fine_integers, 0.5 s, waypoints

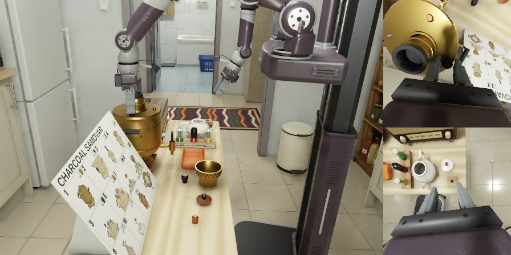R 343 -258 185, 47 17 -87, 35 -94 0, 46. L 555 274 256, -1 0 -100, -39 92 0, 33. Base. Camera 122 1208 608, 21 -90 -38, -97 -24 2
34276,-25842,18504,-29068,-5200,-7742,4581,55523,27356,25593,6214,-30727,-3,3338,0,0,0

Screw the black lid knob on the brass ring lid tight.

34282,-25824,18508,-29068,-5200,-7747,4581,55508,27338,25575,21557,-22798,-33,3338,7,5,0
